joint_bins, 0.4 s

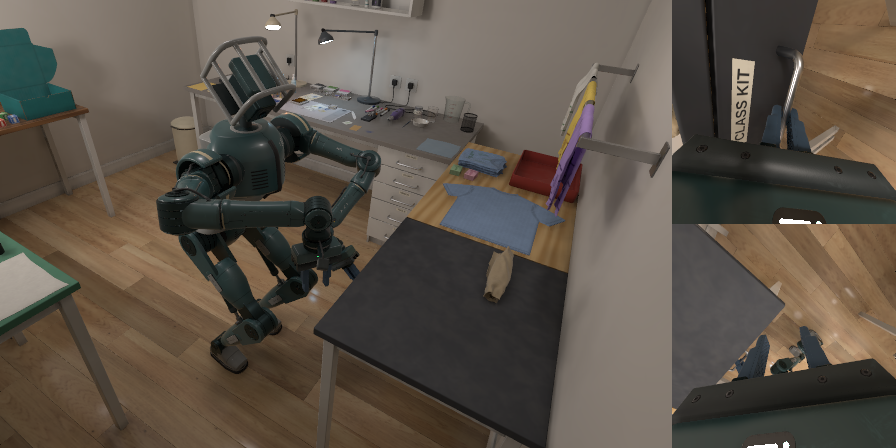R joints 117 51 -110 89 -73 91 71, 499 -299 917, 1 1 -100, -58 -82 -1, 44. L joints 84 11 -127 106 23 -75 34, 475 30 663, 73 0 -68, -68 -1 -73, 10. Torso joints 247. Base. Camera 871 -913 1592, -39 73 -57, 86 51 6

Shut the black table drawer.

128 128 128 128 128 128 128 127 128 128 128 128 128 128 128 51 128 128 128 128
